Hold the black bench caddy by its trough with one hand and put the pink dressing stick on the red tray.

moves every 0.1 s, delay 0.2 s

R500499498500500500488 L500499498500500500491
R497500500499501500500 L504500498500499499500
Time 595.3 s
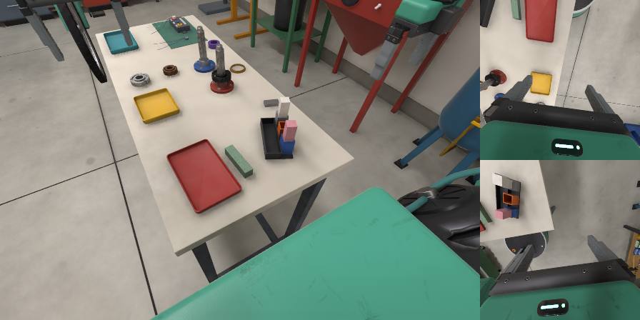C551 R579564365500600501588500548110e636514291 L430553361500600500412500452110e387510278

R491501502498502499486 L511502498499497498488
R482503507495503498500 L522505498497493495500
R473506511492504498487 L535509497495489492491
R468509514490505498500e474488545 L543511497495486490500
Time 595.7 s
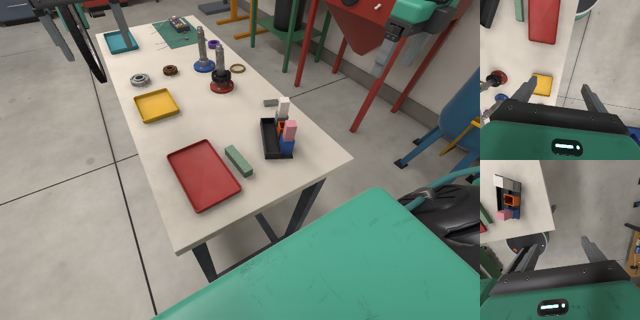C551 R577565366501600498589500547085e635514294 L433553361502600499414501449092e387510279

R466509514490506497500 L546512496495486489500
R464509513490507497488 L546511495494485489491
R463509513490507497500 L547512495494485489500e512510512
R463510514489507498487 L548513496494485489491
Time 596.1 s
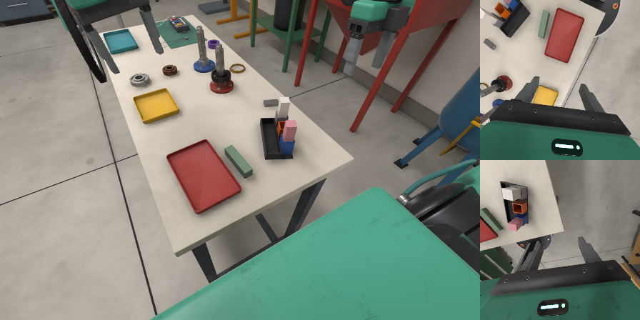C551 R563569372504599484592502540062e625509310 L451558359517598493426508434074e391514284

R463511515489506498500 L548513496494485489500
R463511515489506497488 L548514497494485488491
R462512514490507497500 L548515497495485488500
R462513513490507498492e458510538 L547516497495485488494
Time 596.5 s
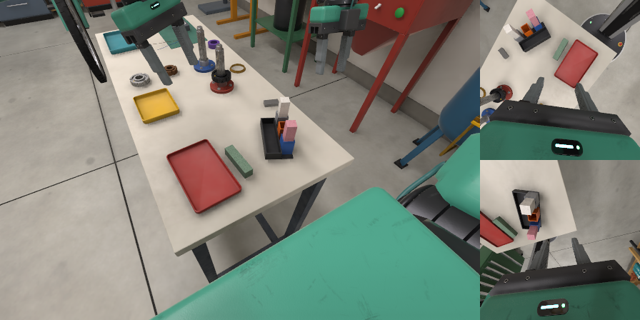C551 R548574379506594467595504530037e607502326 L471564358533594489444511418056e396518288

R463514513490507498500e465522539 L546516497494485489500e510514510
R465516512490506497500e467529538 L546517498494485489500e511514510
R465518511489506497500e462526534 L545519499495485489500
R465521509489507497500e458523530 L543521499495485488500
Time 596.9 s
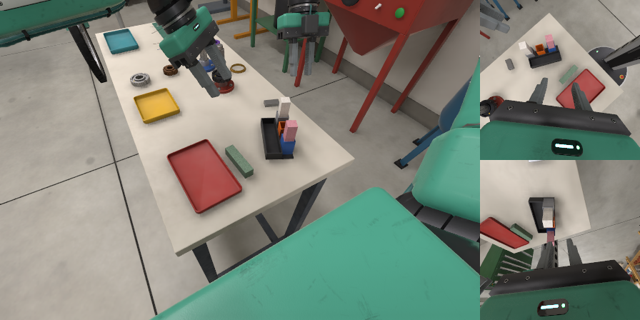C551 R533580385506588452598504520027e591504341 L491571357550586490464510407050e400524293

R466523508490507497500e461527528 L541523499494485488500
R471527504490506497500e469533525 L538525499494485489500
R478530500490506498500 L535528499495485490500
R486528497492506498500 L527526500496487491500
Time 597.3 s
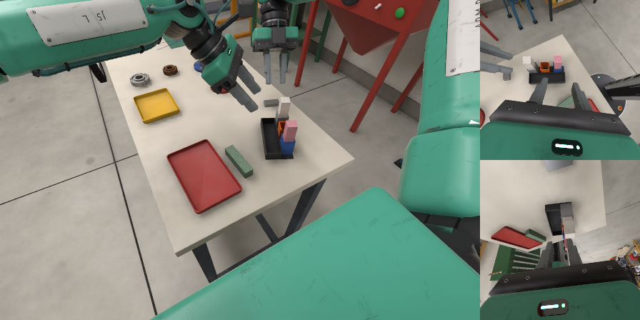C551 R519589389505579439599502511027e576514354 L509580357565576495487505401050e404530297

R492520495494504499500 L517519499498491493500
R497510495497502499500 L507511499499495496500
hold
hold
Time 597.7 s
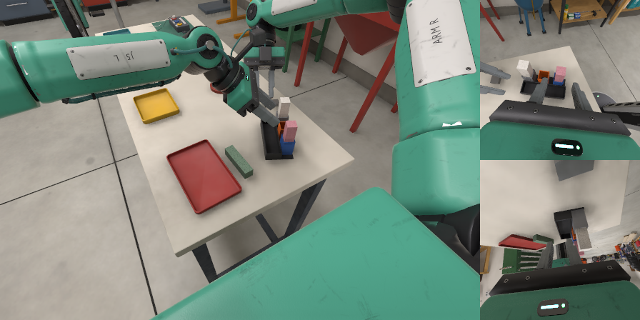C551 R514600389503571429600500504027e568525360 L519590357573568502503500400050e406538299

R500499499
hold
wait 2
R500498497 L499498497
hold
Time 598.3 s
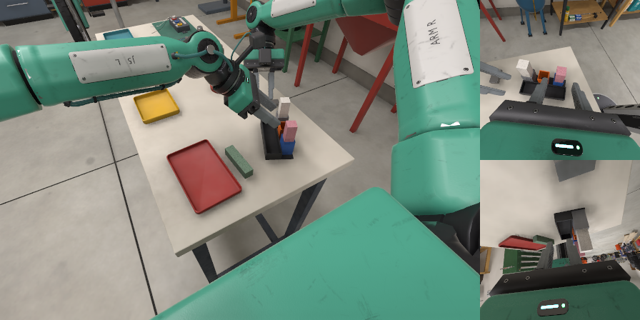C551 R514600389503571429600500504027e567525360 L519590358573568503504500400050e405539299

R500498498
hold
hold
R499506493 L502501499
R498515488 L505504499
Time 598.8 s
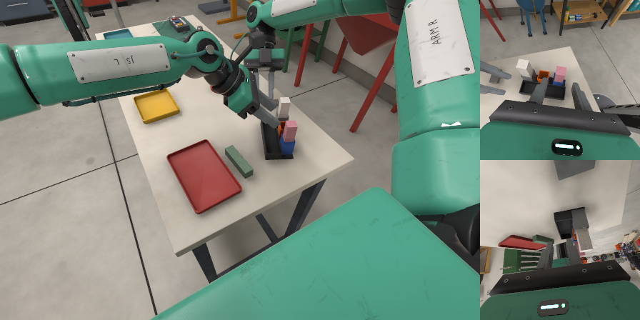C551 R514600388503571430600500504027e568525360 L519590357573568503504500400050e405538299

R499523483 L510508499
R499525482 L513512499
R499523483 L516515499
R499519486500500501500 L516515499
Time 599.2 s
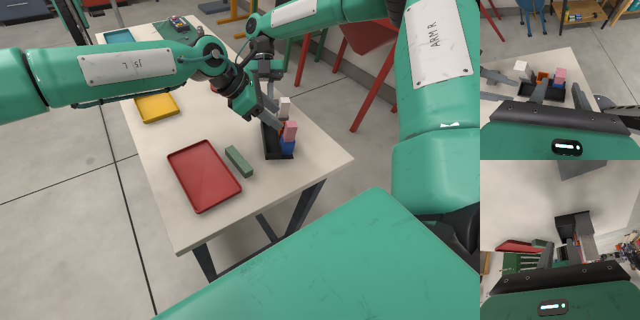C551 R513607384503571430600500504027e569526361 L522593358573568503504500400050e407539300

R499514488 L514513500
R500510491 L512511499
R500506494 L510509499
R500504496500500500472 L510508499
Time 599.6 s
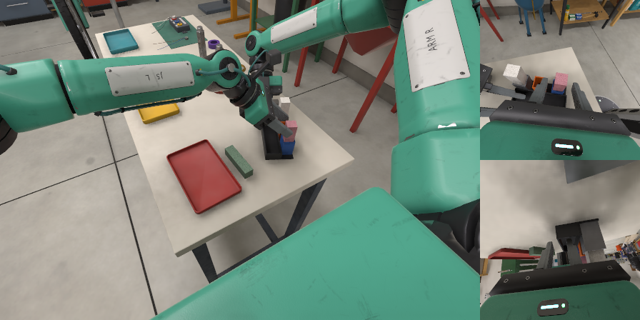C551 R513615378503571429600501504027e570529361 L528599358573568503504500400050e412543302

R500501497 L508507499
L506506499
L504503499
L503501499
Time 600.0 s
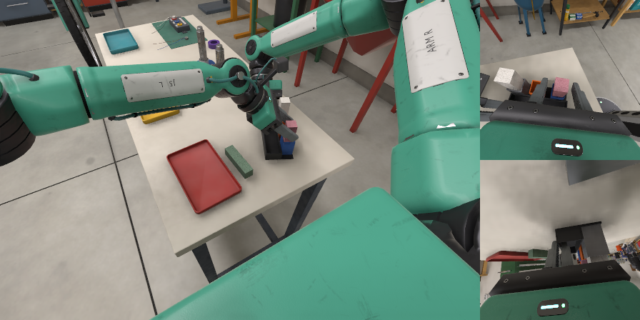C551 R513617377502571429600501504002e570530361 L532603358573568503504500400050e416546304

L501500498
hold
hold
L499498499500501500460
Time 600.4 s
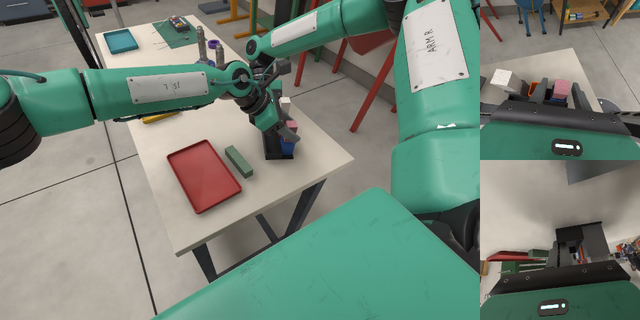C551 R513617377502571429600501504002e570530361 L533604358573568503504500400050e418546304

L499499499500501500460
L500499498500500500460
L500499499500500500475
hold
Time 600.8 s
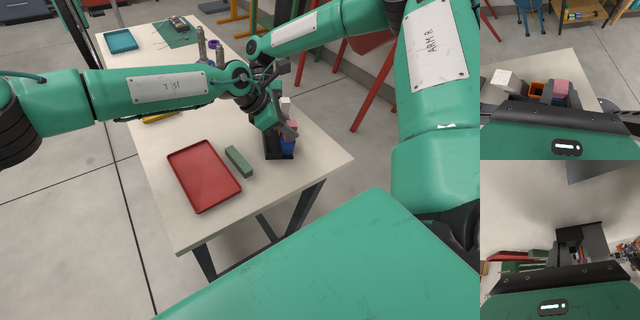C551 R513617377502571429600501504002e571530361 L533604358573568502503500400025e418547304

L500495499
L500490499
L500481498
L499474498
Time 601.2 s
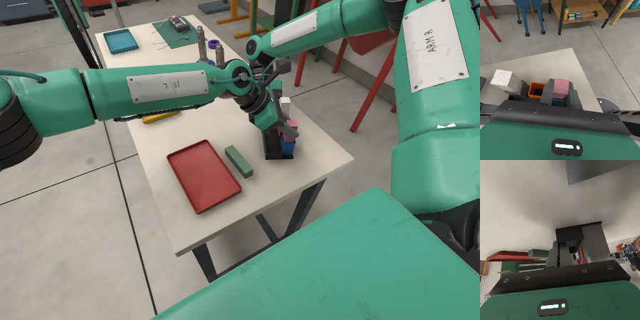C551 R513617377502571429600501504002e570530361 L533603358573568502503499400025e418547304

L499469498501500500500
L500468498
L500474498
L500482499e502490498
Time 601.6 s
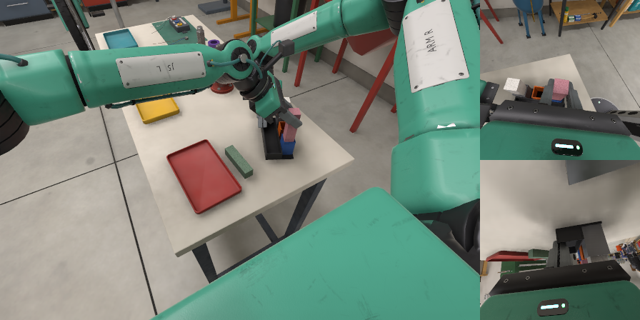C551 R513617377502571429600501504002e570530361 L533593358573568502503500400025e417541303

L499491499e503496500
hold
L500499498
hold
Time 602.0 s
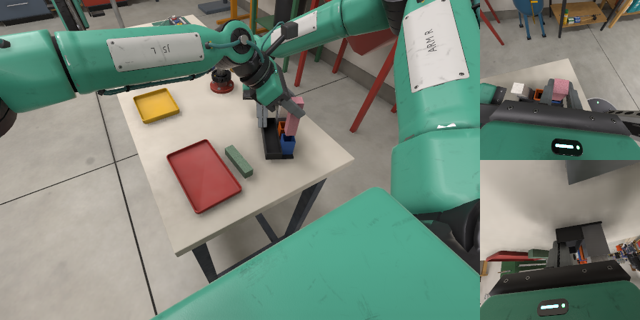C551 R513617377502571429600501504002e570530361 L533586358573568502503500400025e417536302

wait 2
L493497496
L485495493
L472493489
L461492485
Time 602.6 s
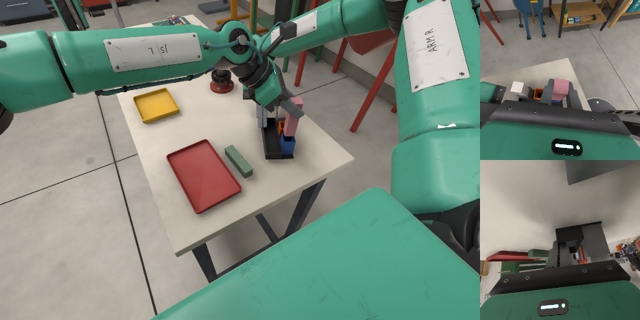C551 R513617377502571429600501504002e570530361 L531586357573568502503500400025e416536302

L454494482
L453497480
L453500480e459500480
L453503481
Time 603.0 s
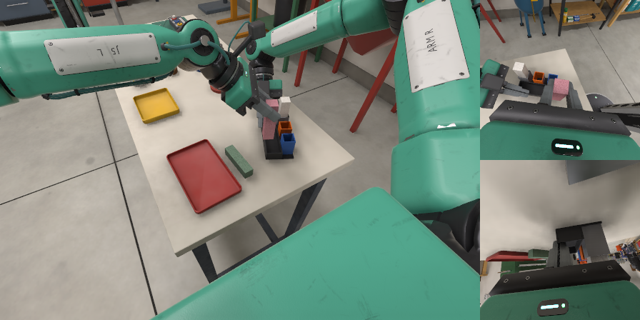C551 R513617377503571429600501504002e571530361 L516584352573568503503501400025e402534297

L453506481
L453509481499500500500
L454513482
L457517483e468514477
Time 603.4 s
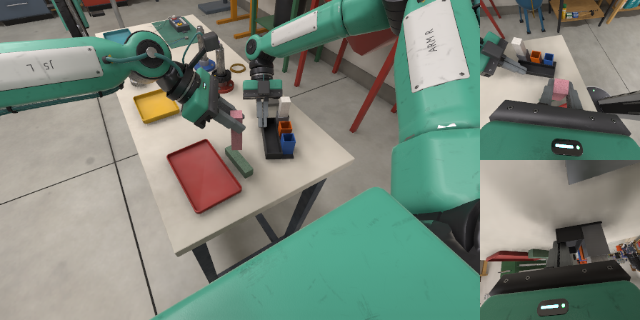C551 R513617377502571429600501504002e571530361 L499586346573568503503501400025e385534288

L465521485e475514481
L473522488
L484519492
L492513496
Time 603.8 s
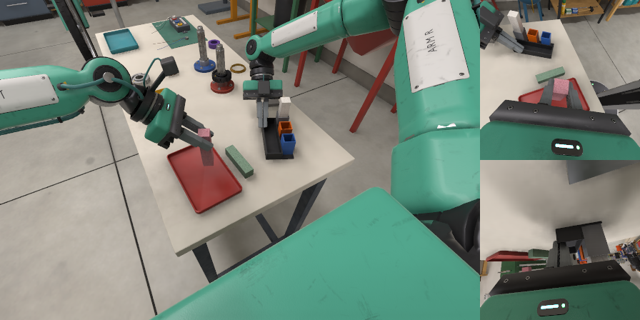C551 R513617378502571429600501504002e571530361 L481593339573568503503500400025e371539278

L497506498
hold
hold
hold
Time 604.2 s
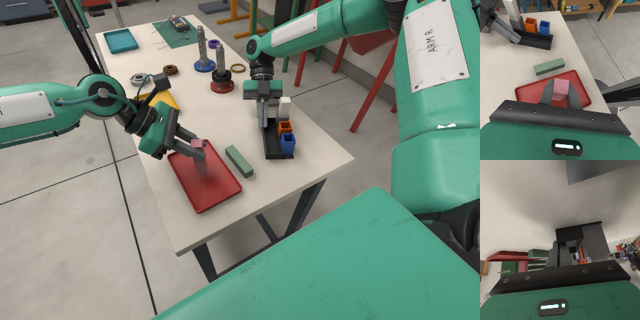C551 R513617378502571429600501504002e571530361 L477599338573568502503500400025e368543276

L500501499
L500504499
L500505498
L500504498
L499504499
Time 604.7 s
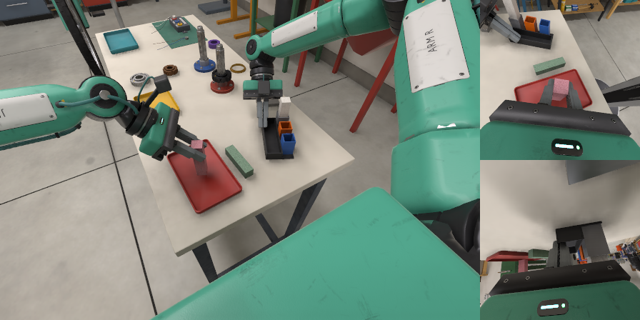C551 R513617378502571429600501504002e571530361 L477600338573568502503500400025e368543276

L499505499
L500504499
L500503498
L500502498
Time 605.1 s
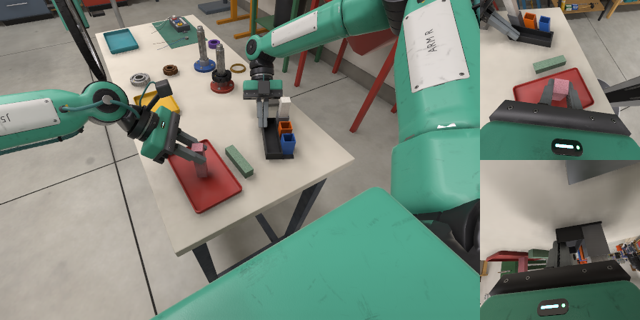C551 R513617378502571429600501504002e571530361 L477603338573568502503500400025e368545276

L499502498
L499502499
L500499499
hold
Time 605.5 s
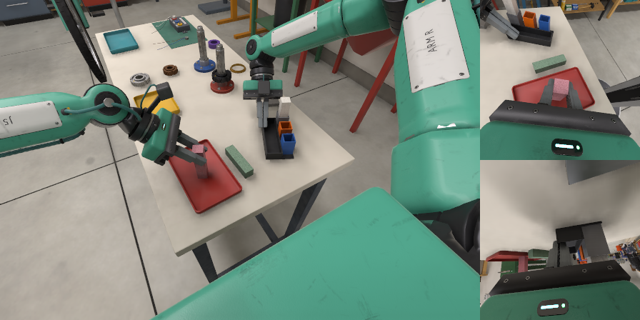C551 R513617378502571429600501504002e571530361 L477604338573568502503500400025e368546276

hold
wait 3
L499499498500500500530
hold
hold
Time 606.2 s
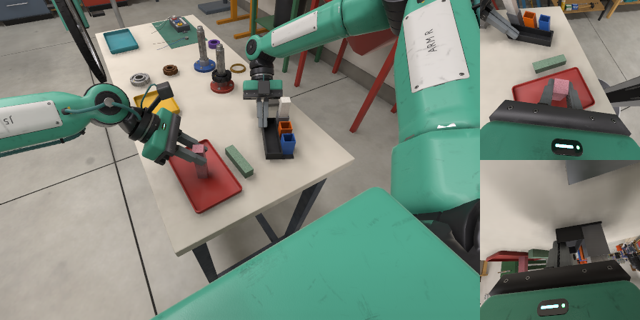C551 R513617378502571429600501504002e571530361 L477604338573568502503500400025e368546276

L500499499
hold
L498497499
L494494498
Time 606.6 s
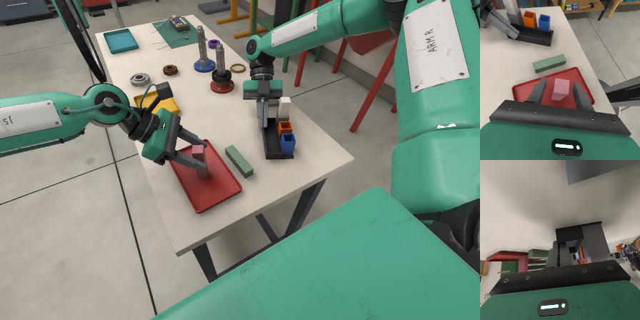C551 R513617378502571429600501504002e571530361 L477604338573568502503500400055e368546276

L488486498
L482478498500500500528
L477469498
L475464497500500500540
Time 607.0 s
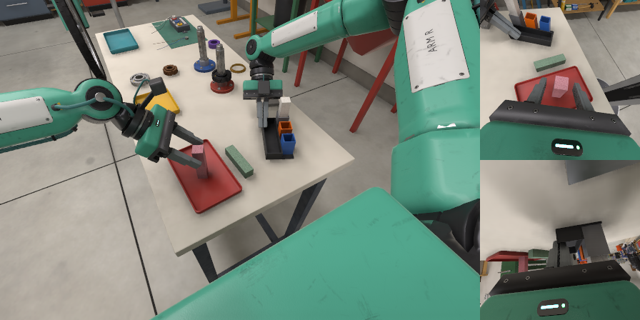C551 R513617378502571429600501504002e571530361 L474601338573568502503500400055e366545274

L476461498501500500527
L480463498e493484486
L486470498
L491479498
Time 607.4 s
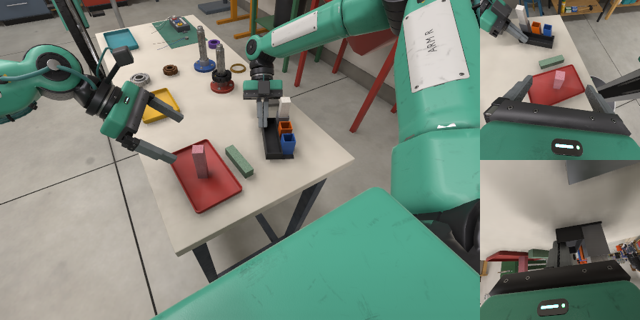C551 R513617378502571429600501504002e571530361 L464585337573568503503500400110e362540267

L496489498
L498495499
hold
hold
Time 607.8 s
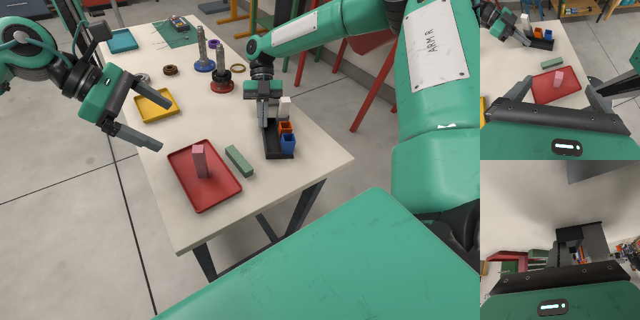C551 R513617378502571429600501504002e571530361 L461578337573568503503500400110e360535264

hold
hold
R500499499500500500526
hold
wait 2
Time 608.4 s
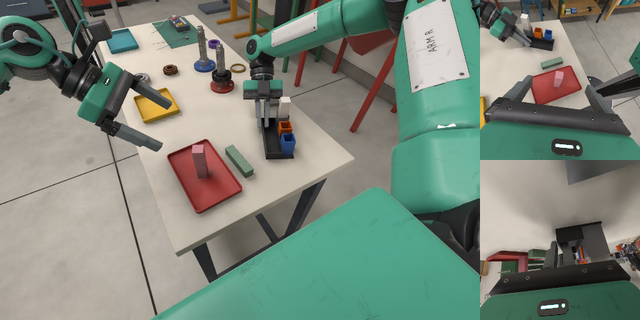C551 R513617378502571429600501504021e571530361 L460578337573568503503500400110e360535264

R500498499
R500494501
R499488505
R499478510
R499469514
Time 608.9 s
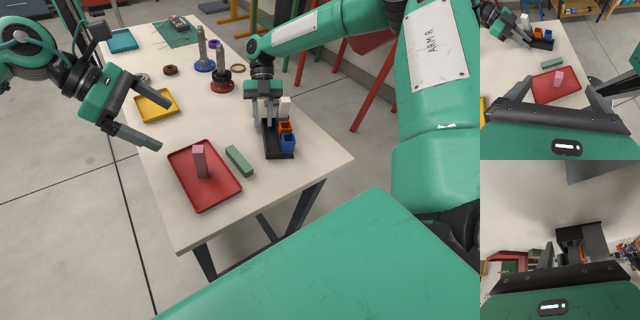C551 R514616378502571429600501504028e571530361 L460578337573568503503500400110e360535264

R499460516
R499456516
R499457514
R499463511500500500512
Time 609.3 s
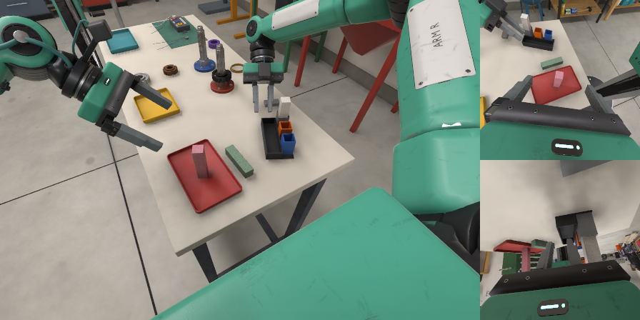C551 R513605384502571429600501504028e570526360 L460578337573568503503500400110e360535264

R499472507
R500483504
R500492501
hold
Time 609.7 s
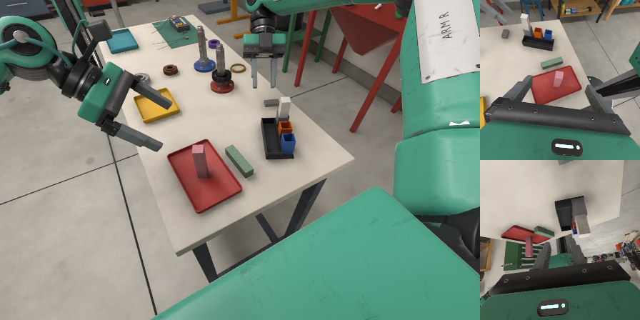C551 R513591389502571429600501504038e569521359 L460578337573568503503500400110e360535264

hold
hold
hold
hold
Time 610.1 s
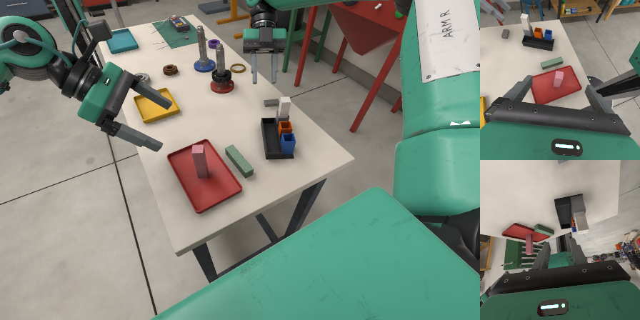C551 R513588390502571429600501504040e568521359 L460578337573568503503500400110e360535264

hold
hold
hold
hold
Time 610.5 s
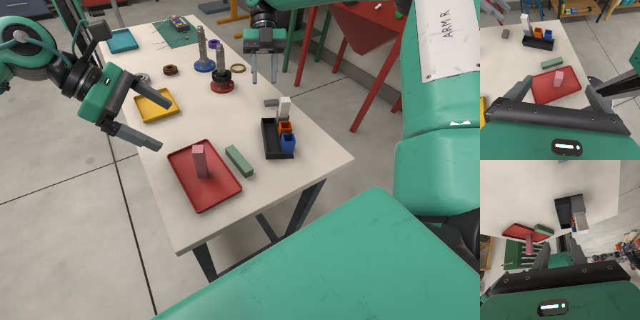C551 R513588390502571429600501504040e568521359 L460578337573568503503500400110e360535264

hold
hold
hold
hold
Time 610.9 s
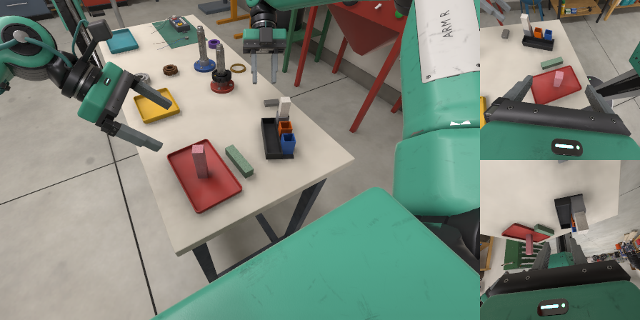C551 R513588390502571429600501504040e568521359 L460578337573568503503500400110e360535264

done
